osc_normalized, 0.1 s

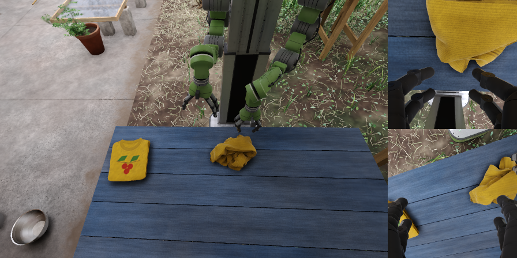R 426 -264 1070, 8 -4 -100, 26 97 -2, 126, tips 18 -74 147, 18 74 147, -18 74 147, -18 -74 147. L 416 -32 905, 5 1 -100, 1 -100 -1, 55, tips 18 36 147, 18 -34 146, -18 -34 146, -18 34 146. Base. Camera 984 -219 1750, -55 -8 -83, -6 100 -6

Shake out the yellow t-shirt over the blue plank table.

[0.000, 0.000, 0.000, 0.000, 0.000, 0.000, -1.00, 0.000, 0.000, 0.000, 0.000, 0.000, 0.000, 0.000, 0.000, 0.000, 0.000, 0.000, 0.000, -0.013, -0.024, -0.039, 0.003, 0.010, 0.000, 0.09, 0.000, 0.000, 0.000, 0.000, 0.000, 0.000, 0.000, 0.000, 0.000, 0.000, 0.000, 0.000, 0.000, 0.000, 0.000]
